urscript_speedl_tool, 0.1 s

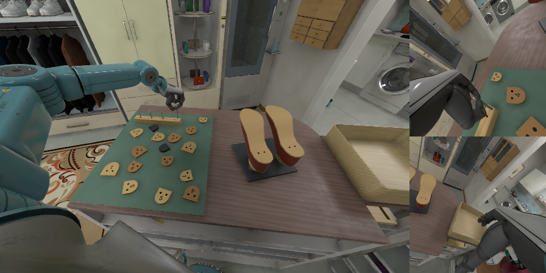R 500 110 72, 0 100 0, 45 0 89, 96, tips 15 -12 123, 21 106 124, 4 106 125. L -127 394 583, 0 100 0, -58 0 -81, 0, tips 18 -36 106, 19 -53 108, 7 -44 66. Base. Head 27 45. Camera 513, 0 70 71, 100 0 0

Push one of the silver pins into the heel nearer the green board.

speedl(in_tool([0.000, 0.000, 0.000, 0.00, 0.00, 0.00]), a=5) # right
rq_move(0) # right
set_thumb([0.000, 0.000, 0.000]) # right
set_index([0.000, 0.000, 0.000]) # right
set_middle([0.000, 0.000, 0.000]) # right
speedl(in_tool([0.229, 0.016, -0.098, 0.02, -0.02, -0.09]), a=5) # left
rq_move(255) # left
set_thumb([0.000, 0.000, 0.000]) # left
set_index([0.000, 0.000, 0.000]) # left
set_middle([0.000, 0.000, 0.000]) # left
set_base([0.000, 0.000, 0.00])
set_head([0.00, 0.00])
